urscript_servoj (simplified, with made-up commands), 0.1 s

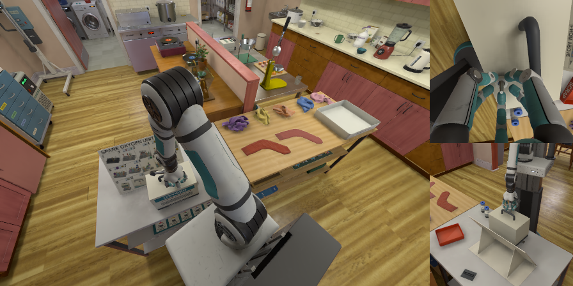R joints -9 31 130 -1 19 94, 441 57 204, 0 0 -100, 10 -100 0, 31, tips 0 -23 147, 22 -7 147, 14 19 147, -14 19 147, -23 -7 147. Torso joints 896. Base. Camera 3 140 1018, 50 -40 -77, -62 -79 0
servoj([-0.1490, 0.5423, 2.2677, -0.0107, 0.3321, 1.6330])
rq_move(205)
set_thumb([0.000, -0.023, 0.147])
set_index([0.022, -0.007, 0.147])
set_middle([0.014, 0.019, 0.147])
set_ring([-0.014, 0.019, 0.147])
set_little([-0.023, -0.007, 0.147])
set_torso([0.896])
set_base([0.000, 0.000, 0.0000])

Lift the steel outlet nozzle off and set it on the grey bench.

servoj([-0.1496, 0.5453, 2.2663, -0.0068, 0.3339, 2.0845])
set_thumb([0.000, -0.023, 0.146])
set_index([0.023, -0.007, 0.147])
set_ring([-0.014, 0.020, 0.147])
set_little([-0.023, -0.008, 0.147])
